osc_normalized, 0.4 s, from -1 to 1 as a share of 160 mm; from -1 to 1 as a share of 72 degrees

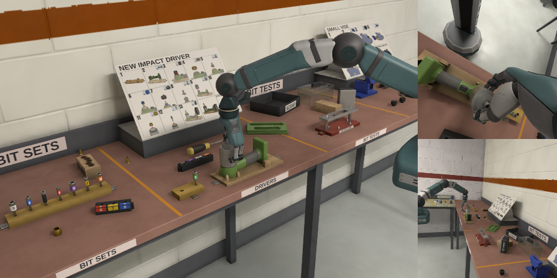R 634 293 116, 54 -25 -80, -73 33 -60, 58, tips 16 10 124, 21 83 125, 4 84 125. Base. Camera -165 1241 690, 63 -67 -40, -74 -67 -4

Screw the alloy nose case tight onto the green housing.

[0.025, 0.028, 0.000, -0.004, 0.003, -0.650, 0.10, 0.003, 0.025, -0.002, 0.000, -0.017, -0.002, 0.000, -0.014, -0.003, 0.000, 0.000, 0.000]
